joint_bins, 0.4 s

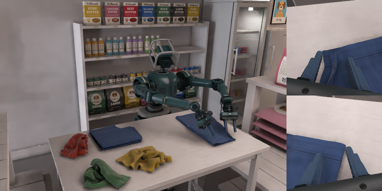R joints 98 18 -104 62 -95 48 -152, 699 -66 961, 57 24 -79, 38 -92 0, 45. L joints 96 21 -102 60 -89 48 -167, 708 99 961, 55 -27 -79, -46 -89 -1, 45. Torso joints 346. Base. Camera 1737 -1166 1723, -82 47 -33, 50 87 1

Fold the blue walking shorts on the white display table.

120 119 129 111 129 124 120 103 118 120 135 109 138 125 114 105 128 128 128 128
